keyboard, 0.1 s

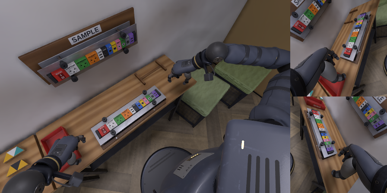R 151 555 389, 0 100 0, -98 0 21, 36, tips 15 12 124, 15 82 126, 6 44 74, -10 40 66, -22 39 60. L -258 555 69, 0 100 0, -3 0 -100, 36, tips 15 -11 124, 15 -82 126, 6 -44 74, -10 -40 66, -21 -39 60. Base. Camera 711, -1 88 48, 100 2 0

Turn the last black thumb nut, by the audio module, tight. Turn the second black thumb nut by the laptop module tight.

esc
